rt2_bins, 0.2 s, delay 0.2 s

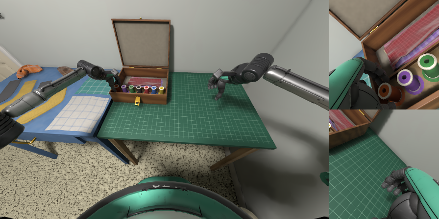R 504 -239 174, 1 0 -100, 99 14 1, 60, tips 15 9 124, 21 84 125, 4 85 126, -13 85 122, -28 87 110. L 644 302 87, 1 0 -100, -100 9 -1, 39, tips 15 -20 124, 23 -74 126, 6 -73 125, -10 -39 65, -22 -39 59. Base. Head 0 48. Camera 109 0 546, 61 0 -79, 0 -100 0

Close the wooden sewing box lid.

0 128 128 128 128 128 128 95 128 128 128 128 128 128 128 128 128 128 128 128 128 128 128 128 128 136 128 128 128 153 128 128 128 128 128 128 128 128 128 128 128 128 128 128 128 128 128 128 128 128
